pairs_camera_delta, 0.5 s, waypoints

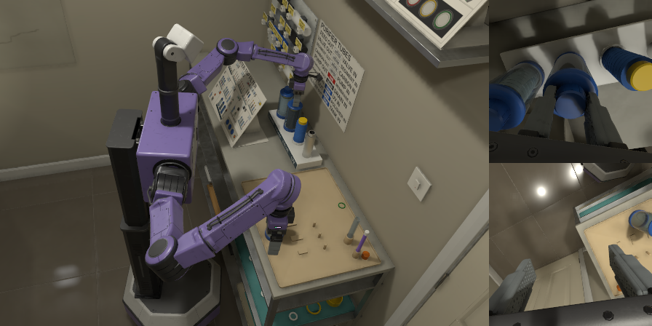R 78 204 1159, -7 69 72, -1 -72 70, 94. L 243 -291 1930, -6 70 71, -9 71 -70, 38. Base. Camera 1366, 7 -69 -72

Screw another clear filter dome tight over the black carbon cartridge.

R: position x=+0 y=+0 z=+0 | L: position x=+0 y=+0 z=-1 rotation rx=+3.9 ry=-39.1 rz=-40.1 grip=+12 | base forward=+0 left=+0 turn_left=+0.0
